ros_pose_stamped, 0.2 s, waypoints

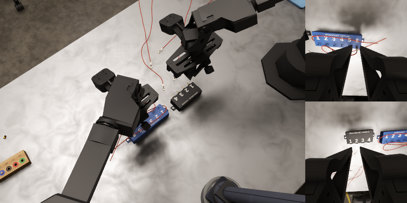R 259 -175 116, -1 1 -100, 14 99 1, 15. L 282 27 80, -1 1 -100, 9 100 1, 15. Camera 57 194 799, 29 -32 -90, -73 -68 0
right_pose: {position: {x: 0.2588, y: -0.1754, z: 0.1156}, orientation: {x: -0.068, y: -0.998, z: -0.004, w: 0.006}}
right_gripper: {position: 0.0152}
left_pose: {position: {x: 0.2820, y: 0.0271, z: 0.0803}, orientation: {x: -0.046, y: -0.999, z: -0.006, w: 0.005}}
left_gripper: {position: 0.0152}

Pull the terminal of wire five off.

right_pose: {position: {x: 0.2589, y: -0.1754, z: 0.1156}, orientation: {x: -0.068, y: -0.998, z: -0.003, w: 0.007}}
left_pose: {position: {x: 0.2898, y: 0.0290, z: 0.0585}, orientation: {x: -0.056, y: -0.998, z: -0.001, w: 0.012}}
